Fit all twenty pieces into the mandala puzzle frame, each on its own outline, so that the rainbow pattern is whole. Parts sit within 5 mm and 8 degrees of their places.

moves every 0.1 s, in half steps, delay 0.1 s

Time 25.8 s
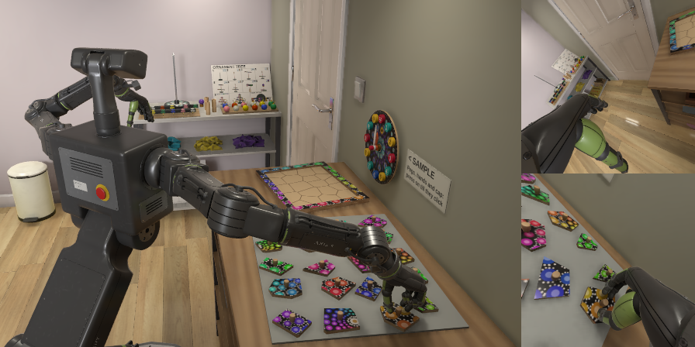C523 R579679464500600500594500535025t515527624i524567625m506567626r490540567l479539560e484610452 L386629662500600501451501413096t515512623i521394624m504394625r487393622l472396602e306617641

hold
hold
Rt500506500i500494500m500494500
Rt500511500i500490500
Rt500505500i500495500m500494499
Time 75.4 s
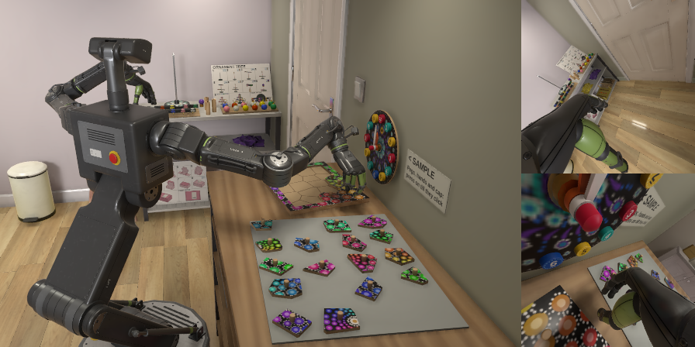C523 R576669594500600500556500417025t515527625i524567626m507567625r490540566l479539560e509632559 L375629727500600501451501413096t515512623i521394624m504394625r487393622l472396602e296618706

R480494383500516500500
R473492386500516500500e458352434
R466490385500518500500
R460494384502518501500
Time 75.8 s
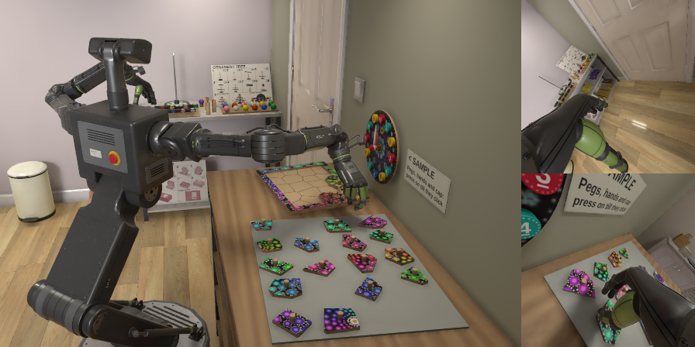C523 R571668569501600500546500411025t515527625i524567626m507567625r490540566l479539560e501604544 L375629727500600501451501413096t515512623i521394624m504394625r487393622l472396602e296618706

R457496384499516502500
R453496386499516502500
R448496387499518502500
R441496390500518500500
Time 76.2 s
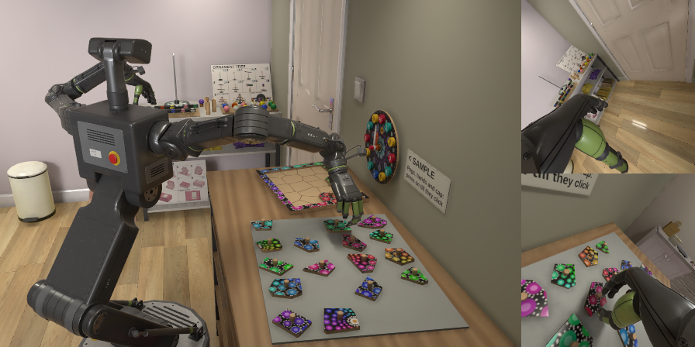C523 R563668547500600500536500407025t515527625i524567626m507567625r490540566l479539560e492592538 L375629727500600501451501413096t515512623i521394624m504394625r487393622l472396602e296618706

R437498392500516500500
R433498397500516500500
R432496406499516502500
R439498423499512502500
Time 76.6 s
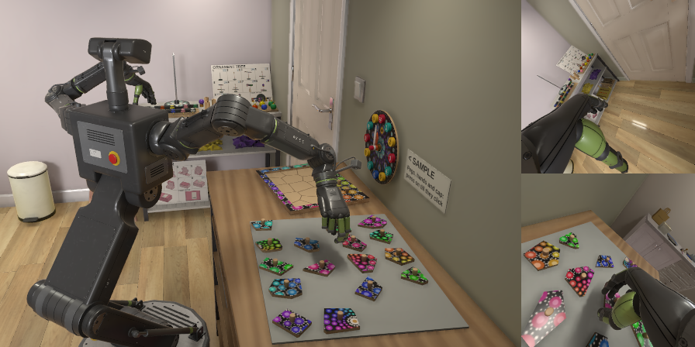C523 R550669524501600501524501403025t515527625i524567626m507567625r490540566l479539560e480584531 L375629727500600501451501413096t515512623i521394624m504394625r487393622l472396602e296618706

R453500442499510502500
R468504463
R482506477498504499500
R491506491
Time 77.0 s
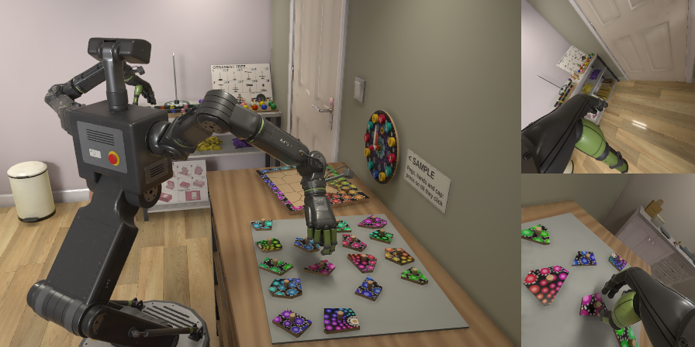C523 R541670512500600501518500402025t515527625i524567626m507567625r490540566l479539560e472580528 L375629726500600501451501413096t515512623i521394624m504394625r487393622l472396602e296618706

R498506499
hold
hold
hold
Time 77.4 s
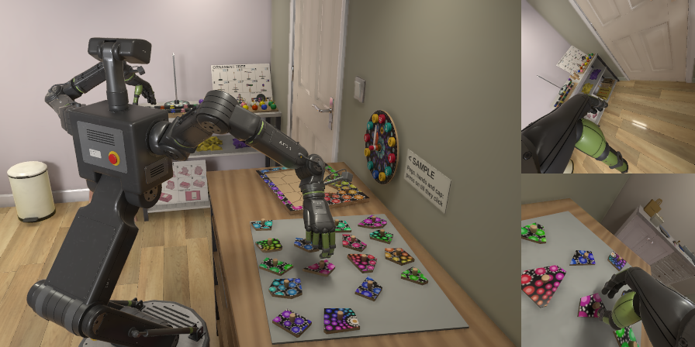C523 R541671512500600500518500402025t515527625i524567626m507567625r490540566l479539560e472581527 L375629727500600501451501413096t515512623i521394624m504394625r487393622l472396602e296618706

hold
hold
R499498504
hold
R499498504
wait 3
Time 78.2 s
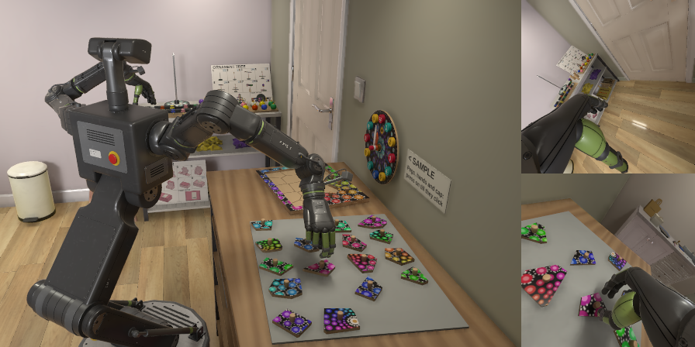C523 R541671512500600500518500402025t515527625i524567626m507567625r490540566l479539560e472581528 L375629727500600501451501413096t515512623i521394624m504394625r487393622l472396602e296618706

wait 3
R499508502
R497522500
R497534500
R499538502
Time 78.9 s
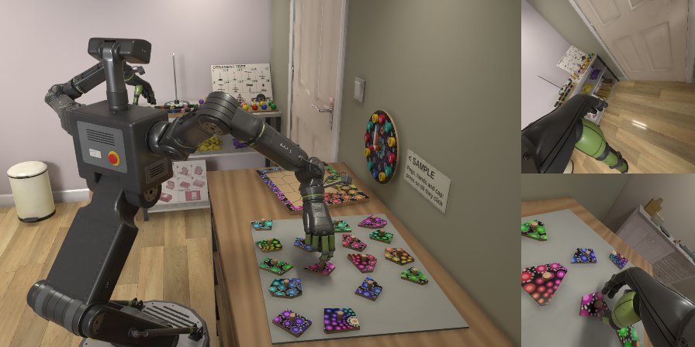C523 R540674512500600500517500402025t515527625i524567626m507567625r490540566l479539560e473581528 L375629727500600501451501413096t515512623i521394624m504394625r487393622l472396602e296618706

R500532500
R499522502
R499510502
hold
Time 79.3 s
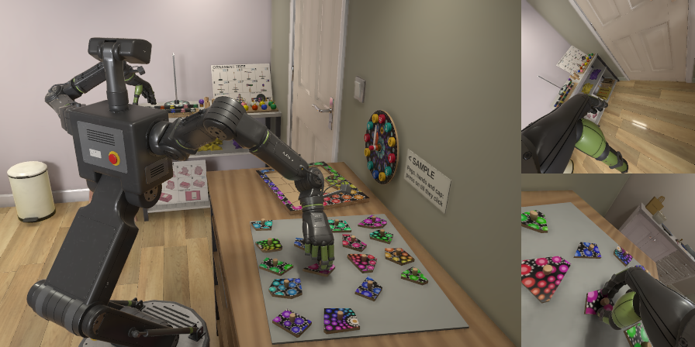C523 R540681512500600500518500402025t515527625i524567626m507567625r490540566l479539560e476585528 L375629726500600501451501413096t515512623i521394624m504394625r487393622l472396602e296618706

hold
hold
Rt500506500i500494500m500489500
hold
Rt500506500i500493500m500494500
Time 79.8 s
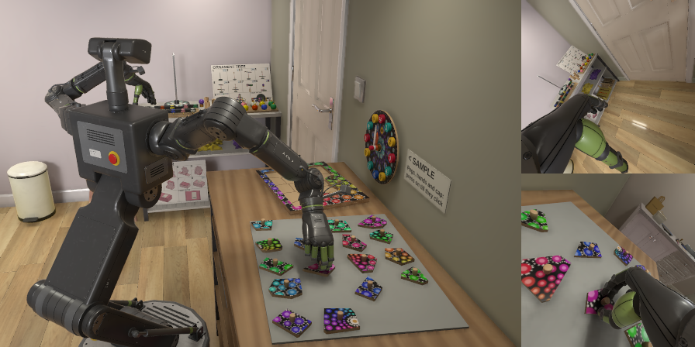C523 R540681512500600500518500402018t515529625i524564626m507562626r490540566l479539560e476585528 L375629727500600501451501413096t515512623i521394624m504394625r487393622l472396602e296618706

Rt500505500i499494500m500497500
Rt500505500m500499500
Rt500504499i499497499m500497499l500500499
Rt500506498i500497498m499495498r500500498l500500497
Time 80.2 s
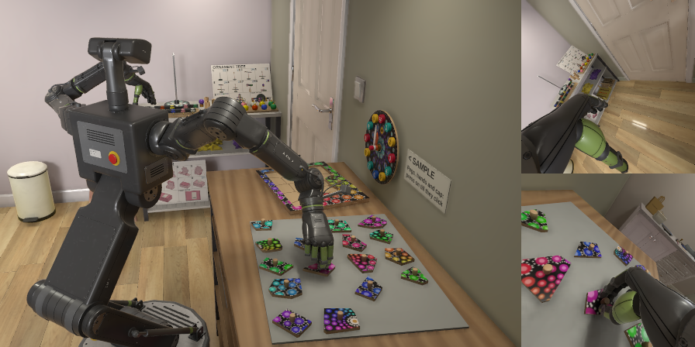C523 R540681512500600500518500402008t515535625i523558626m507557626r490540566l479539559e476585528 L375629727500600501451501413096t515512623i521394624m504394625r487393622l472396602e296618706

Ri500496498m499494498r500500497
R499490502t500506498i500496499r500500497l500500497
R499480502i499497500m500496499r500500497
R501466506499496502500t500505499i499498500m500497499r500501498l500501498
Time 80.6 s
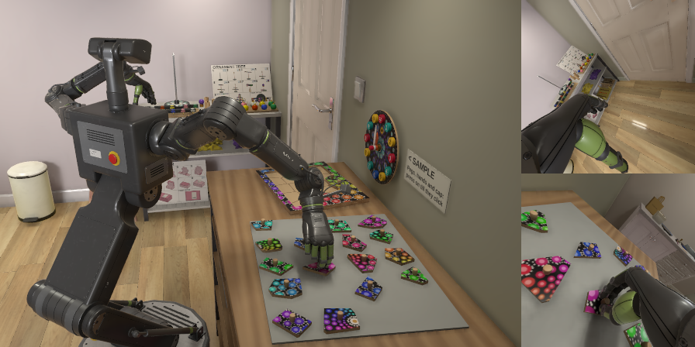C523 R540680512500600500517500402006t515535624i524556625m506555626r490540563l479539556e476585528 L375629726500600501451501413096t515512623i521394624m504394625r487393622l472396602e296618706

R508454513499490502500
R517452524500482500500r499501499
R526460540500468500500
R534472556500454500500t500504499
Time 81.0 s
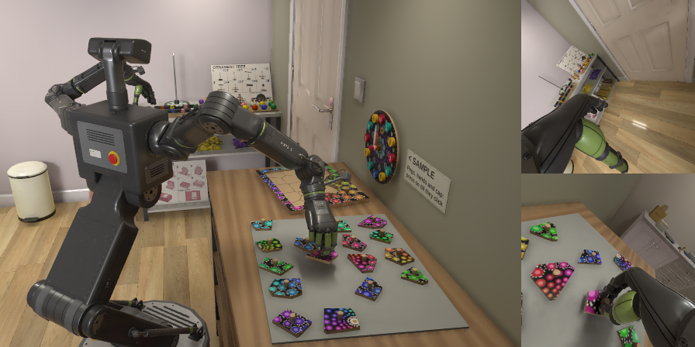C523 R544671517500600500531500405006t515535625i524556626m506555626r490541561l478540555e472580528 L375629726500600501451501413096t515512623i521394624m504394625r487393622l472396602e296618706

R541482570500442500500t500503499i500499499r500500501l501499501
R542490579502434501500m500498499l501499502
R538496581502432501500i500499500r500500502
R532498579501432498500
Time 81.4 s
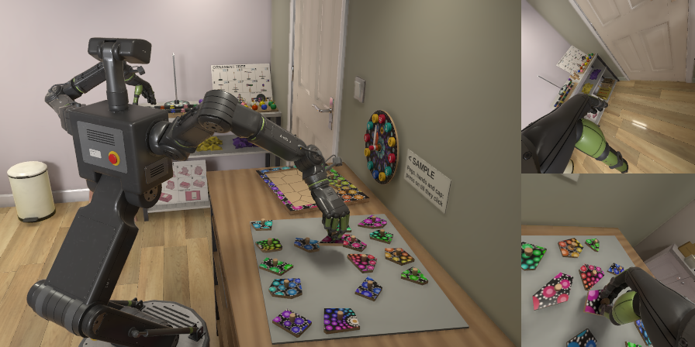C523 R551668530499600500566501425007t515534625i524557625m506555626r490540562l479540556e472580528 L375629727500600501451501413096t515512623i521394624m504394625r487393622l472396602e296618706

R528498581501430498500t500506499i499498500m500497499
R520498580500432500500r500501499l500500499
R513498578500432500500t499504499i500498499
R509498577501432498500t499503499
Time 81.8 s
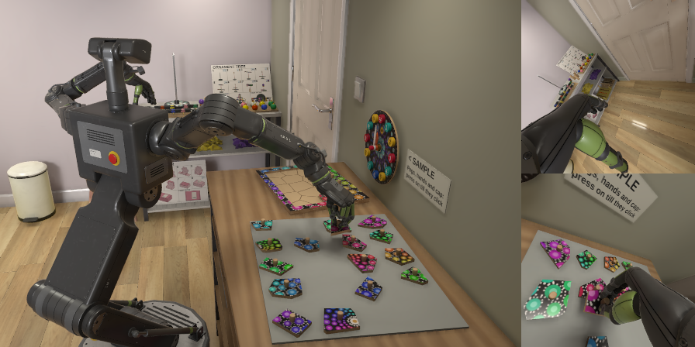C523 R557668549499600499596500473006t515535625i524557626m506555626r490541562l479540556e473583527 L375629727500600501451501413096t515512623i521394624m504394625r487393622l472396602e296618706

R505498579503432500500l500500501
R499498578502432501500t500503499i500499500m500498499r500499501
R493498579500430500500r500499502
R486500578500430500500t500503499l501500501
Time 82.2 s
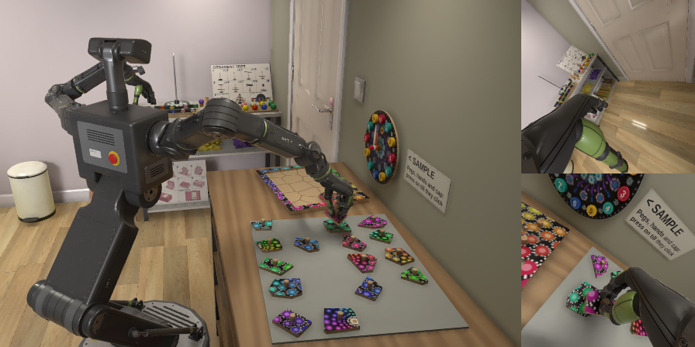C523 R557668564499600500599501517007t515534625i524556626m506555626r490541562l478539557e474585526 L375629727500600501451501413096t515512623i521394624m504394625r487393622l472396602e296618706

R480500577500430500500t500502499
R474498575500430500500r500500501l500500501
R469498576500430500500
R463500577500430500500t500503499
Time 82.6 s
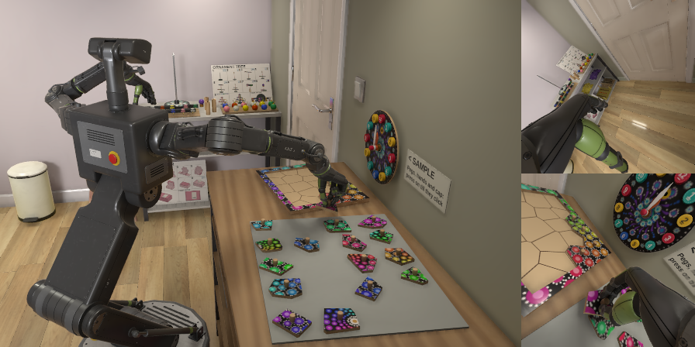C523 R553668580500600500578500563007t515534624i524556626m506555626r490540564l479539558e476595523 L375629727500600501451501413096t515512623i521394624m504394625r487393622l472396602e296618706

R457500578500430500500t500506499i499498499m500497499r500500499
R455498574500432500500t500507499r500500498l501500499
R452498571500436500500l501500498
R455502561502444501500t500505498r500501498
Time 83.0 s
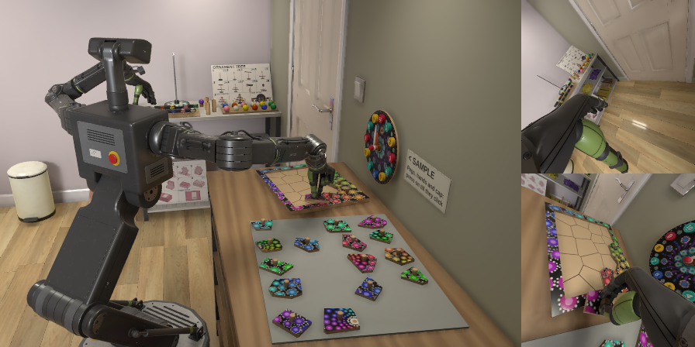C523 R542668598500600500532500595006t515535625i524557626m506555626r490540563l479539557e483607524 L375629727500600501451501413096t515512623i521394624m504394625r487393622l472396602e296618706

R460506550502454501500
R467512536500466500500t500503499
R478518524500478500500i500499500r500500501
R488524511500490500500t500506499i500498499
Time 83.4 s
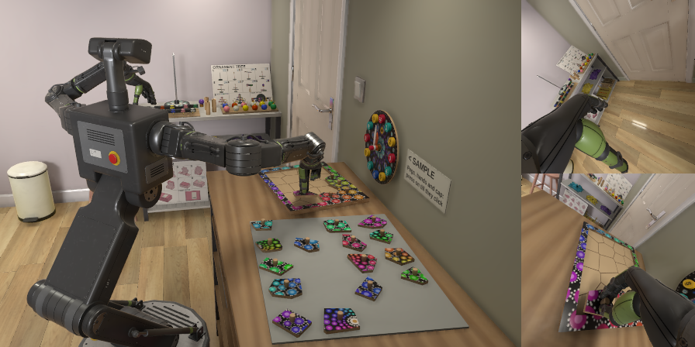C523 R535671606500600500505500600006t515534625i524556626m506555626r490541562l479539556e488611527 L375629727500600501451501413096t515512623i521394624m504394625r487393622l472396602e296618706

R495526504500496500500r500500499
R497520500t499504499r500500499
hold
Rt499503499i499499500r500500501
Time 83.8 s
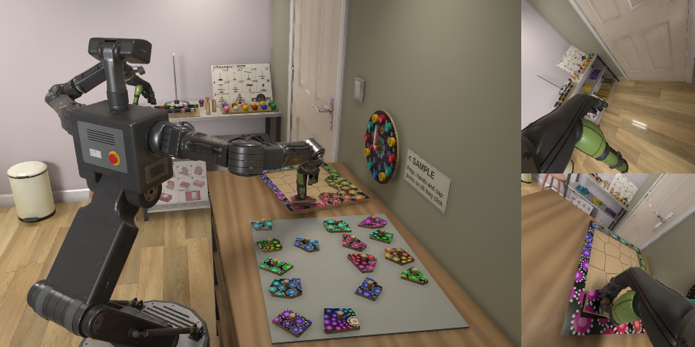C523 R535676607500600500503500600006t515534625i524556625m506555626r490541561l479539556e489611528 L375629727500600501451501413096t515512623i521394624m504394625r487393622l472396602e296618706

Rt500503499m500498499l500500501
Rr500500502
Rt500502499l500500501
Rl500500501
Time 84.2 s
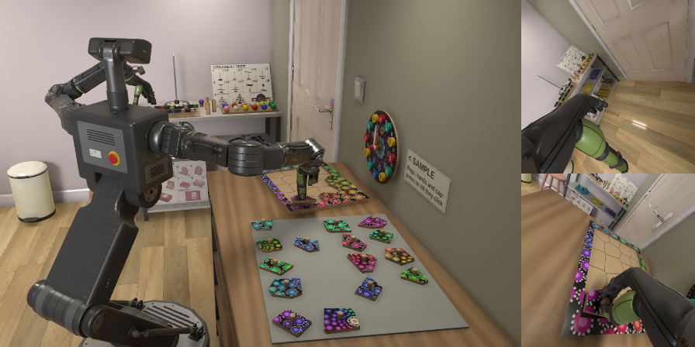C523 R535675607500600500503500600007t515534625i524557626m506555626r490541563l479539557e489611528 L375629727500600501451501413096t515512623i521394624m504394625r487393622l472396602e296618706

Rl500500501
Rt500506499i500498500m500497499
Ri500498499r500500499l500500499
Rr500500498l500501498
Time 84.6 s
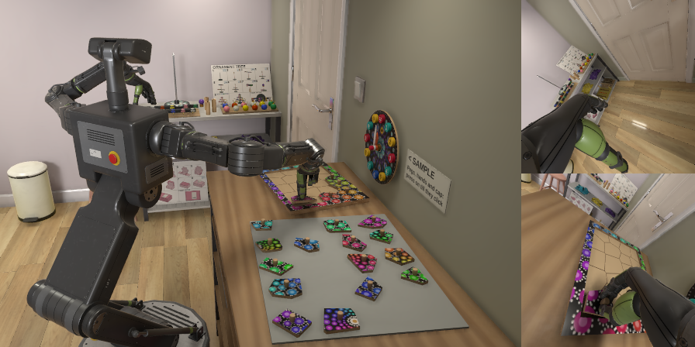C523 R535675607500600500503500600006t515535625i524556626m507555626r490541563l479539557e489611528 L375629727500600501451501413096t515512623i521394624m504394625r487393622l472396602e296618706

Rm500497498
Rt499504499
Rt499503499
Ri500499500r500500501l501499501
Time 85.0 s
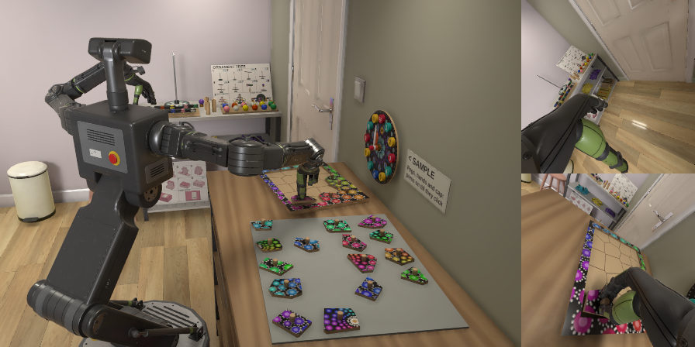C523 R535675607500600500503500600006t515534625i524556625m507555626r490541562l478540556e489611528 L375629727500600501451501413096t515512623i521394624m504394625r487393622l472396602e296618706

Rm499498499
hold
Rt500504499
hold
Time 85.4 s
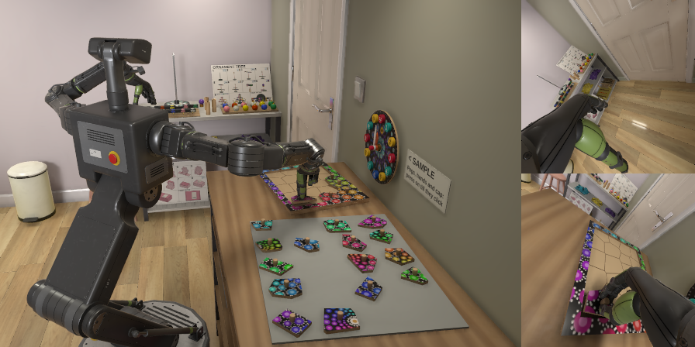C523 R535675607500600500503500600006t515534625i524557626m506555626r490541563l479539557e489611528 L375629727500600501451501413096t515512623i521394624m504394625r487393622l472396602e296618706

hold
R500500500500494500500
R499502502500488500500
R500502503500486500500
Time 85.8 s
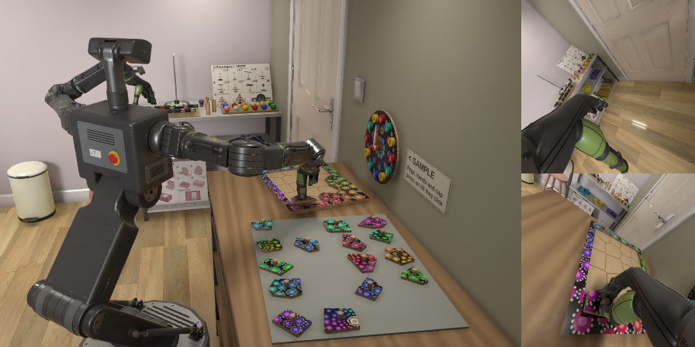C523 R535676607500600500499500600006t515534625i524557626m506555626r490541563l479539557e489612528 L375629727500600501451501413096t515512623i521394624m504394625r487393622l472396602e296618706

R500502503500486500500
R499506502
R497508500
R498508499
